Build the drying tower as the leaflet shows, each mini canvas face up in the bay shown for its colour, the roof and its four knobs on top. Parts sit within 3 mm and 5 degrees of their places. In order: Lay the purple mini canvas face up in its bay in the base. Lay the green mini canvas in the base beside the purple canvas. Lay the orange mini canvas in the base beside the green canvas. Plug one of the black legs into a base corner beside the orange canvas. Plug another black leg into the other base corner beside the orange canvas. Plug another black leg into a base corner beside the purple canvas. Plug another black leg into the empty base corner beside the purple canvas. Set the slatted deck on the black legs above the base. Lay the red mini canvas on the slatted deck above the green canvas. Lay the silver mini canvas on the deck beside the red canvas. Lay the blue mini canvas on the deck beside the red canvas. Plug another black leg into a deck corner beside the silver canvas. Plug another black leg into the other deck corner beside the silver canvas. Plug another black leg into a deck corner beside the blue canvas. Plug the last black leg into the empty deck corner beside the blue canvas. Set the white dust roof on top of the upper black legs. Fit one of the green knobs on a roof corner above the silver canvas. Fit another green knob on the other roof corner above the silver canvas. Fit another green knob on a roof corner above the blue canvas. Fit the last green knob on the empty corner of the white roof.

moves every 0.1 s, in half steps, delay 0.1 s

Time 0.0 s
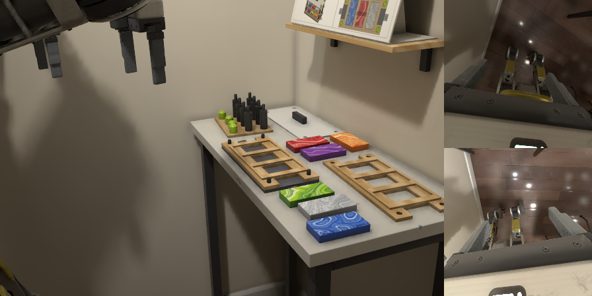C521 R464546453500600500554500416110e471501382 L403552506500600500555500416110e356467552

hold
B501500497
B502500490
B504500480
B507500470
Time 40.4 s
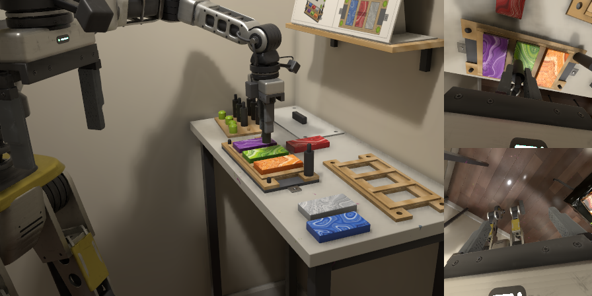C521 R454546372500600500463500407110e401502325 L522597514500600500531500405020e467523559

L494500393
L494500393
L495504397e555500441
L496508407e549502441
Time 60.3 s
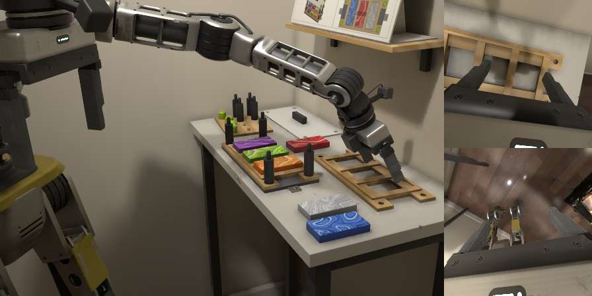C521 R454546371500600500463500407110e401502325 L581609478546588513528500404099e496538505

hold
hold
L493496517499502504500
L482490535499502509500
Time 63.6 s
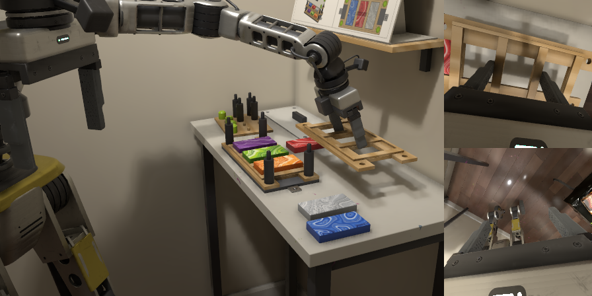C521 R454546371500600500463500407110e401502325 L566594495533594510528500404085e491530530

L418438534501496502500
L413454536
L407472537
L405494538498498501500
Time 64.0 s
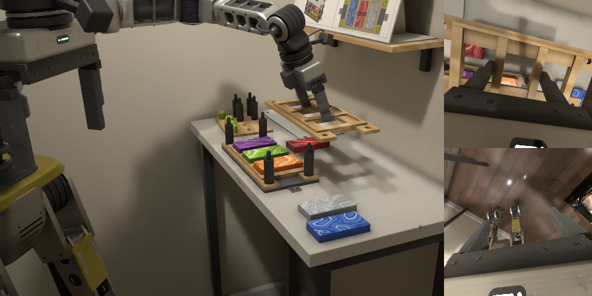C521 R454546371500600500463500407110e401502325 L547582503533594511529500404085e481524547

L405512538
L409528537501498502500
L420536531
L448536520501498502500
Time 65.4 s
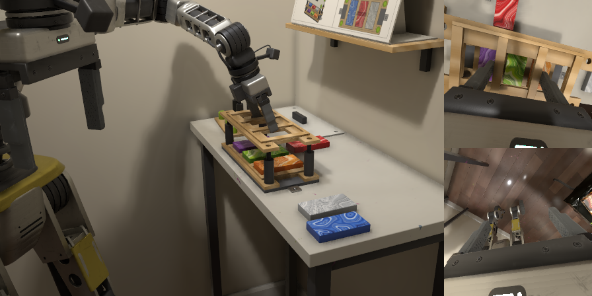C521 R454546371500600500463500407110e401502325 L522592513532594510532500405085e461523563

L500510500
L500510500
L500510500
L500510500
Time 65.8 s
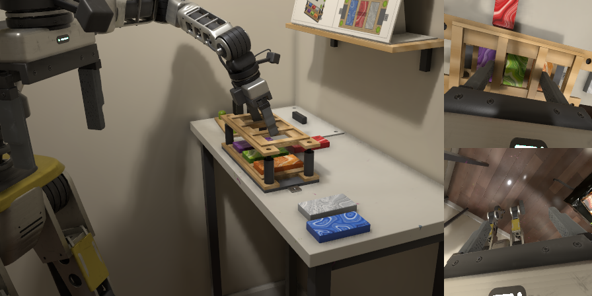C521 R454546372500600500463500407110e401502325 L522594514532594510532500405085e462524563

L499508498
L499508498
L500510500
L500510500
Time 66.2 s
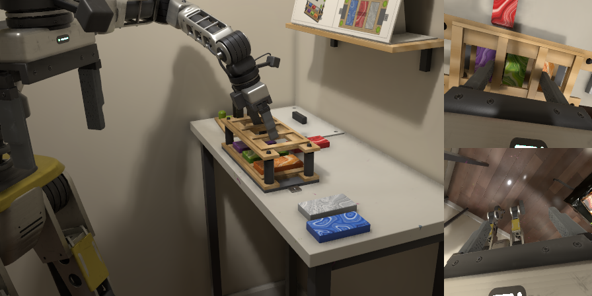C521 R454546372500600500463500407110e401502325 L522596513532594510532500405085e462524562

hold
hold
hold
L500502500500500500510
L500500500500500500508
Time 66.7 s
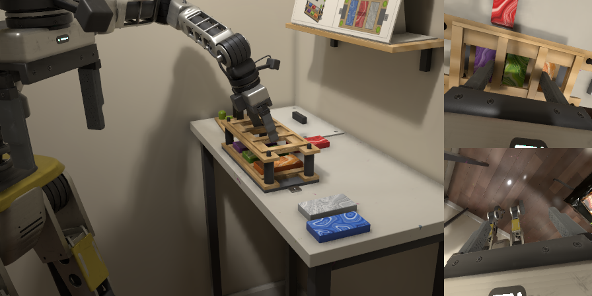C521 R454546372500600500463500407110e401502325 L522597513532594511532500405085e462524562

L502498499
L502492499
L501478502
L504466505
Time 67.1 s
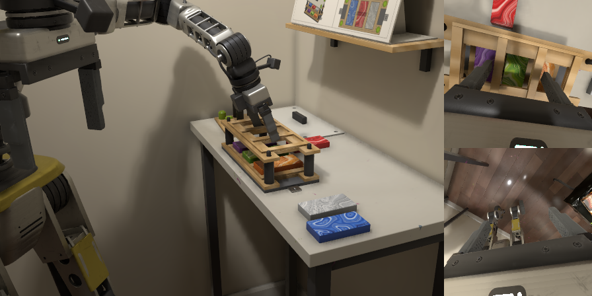C521 R454546372500600500463500407110e401502325 L522597513532594511531500405093e462524562

L525466519
L547474536
L565496553
L576516562499500498485
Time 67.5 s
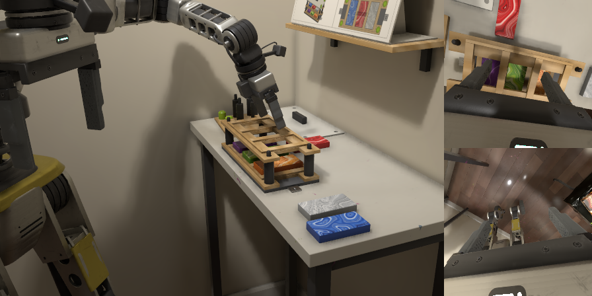C521 R454546371500600500463500407110e401502325 L528590518532594511532500405093e461523563

L579530565499498498500e527502485
L576540562500498500479
L564552551
L546564540501500497500
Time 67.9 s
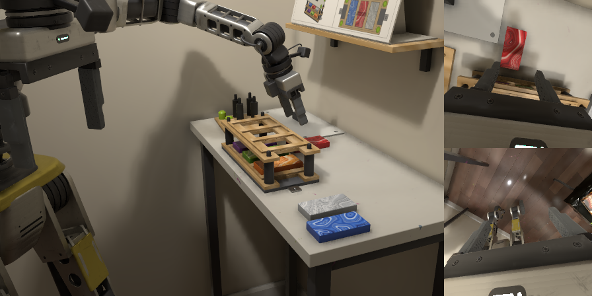C521 R454546372500600500463500407110e401502325 L545596531532594510532499405064e467524559

L526556523501500497500
L509540508
L503520501
hold
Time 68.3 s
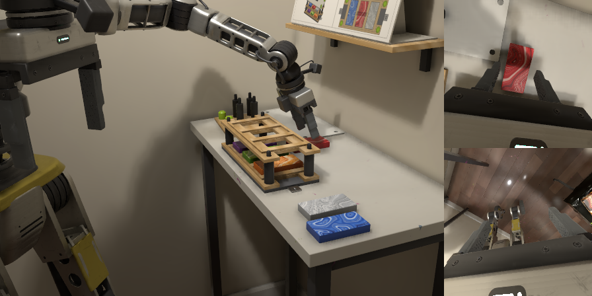C521 R454546372500600500463500407110e401502325 L552607537532594511532500405064e472528555

L500502500
hold
L499502498
L499506498
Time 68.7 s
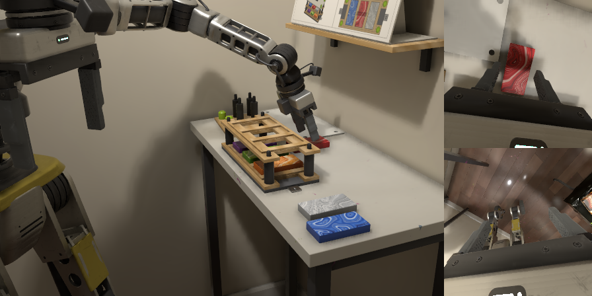C521 R454546371500600500463500407110e401502325 L552608537532594511533500405064e472528555

L499514498
L499522498
L499524498500502500500
L500520500
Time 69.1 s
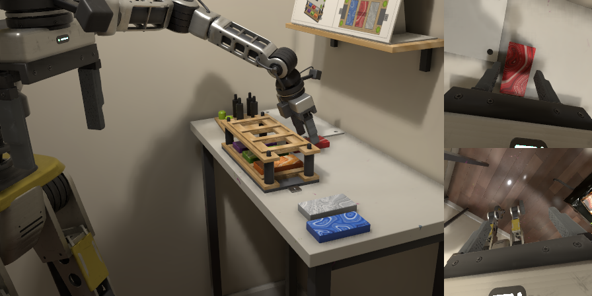C521 R454546372500600500463500407110e401502325 L551611537533594511532500405064e473529554

L500512500
hold
hold
L500500500500500500478
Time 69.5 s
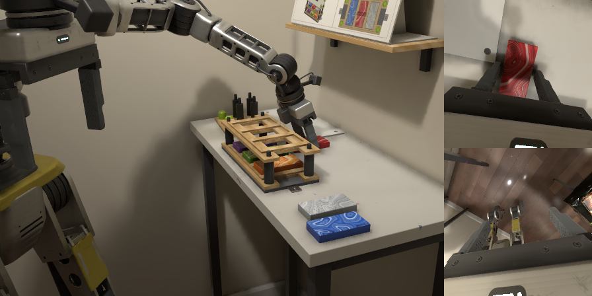C521 R454546372500600500463500407110e401502325 L551614537533594511532500405064e473530554

hold
hold
hold
L500498500
L500482500
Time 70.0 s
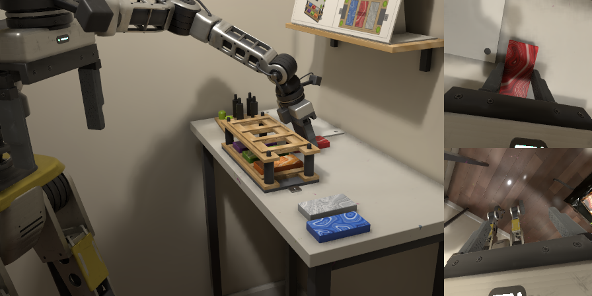C521 R454546372500600500463500407110e401502325 L551614537533594511532500405051e473530554

L500460500
L500432500
L497412499
L486414490
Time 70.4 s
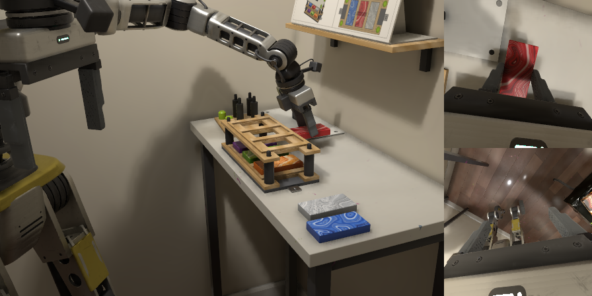C521 R454546372500600500463500407110e401502325 L552603537533594511532500405051e471527556

L469430476
L450452459
L433472446
L424488438
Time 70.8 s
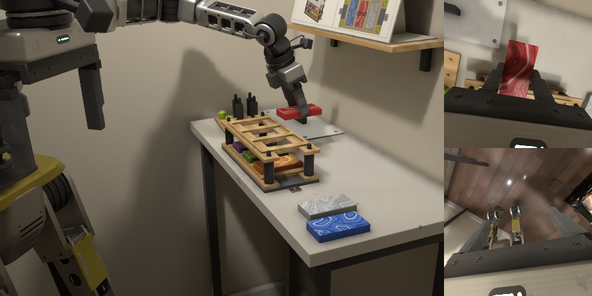C521 R454546372500600500463500407110e401502325 L545590531533594511532500405051e465523561

L422496436
L427502441
L436508449
L458518465501500502500
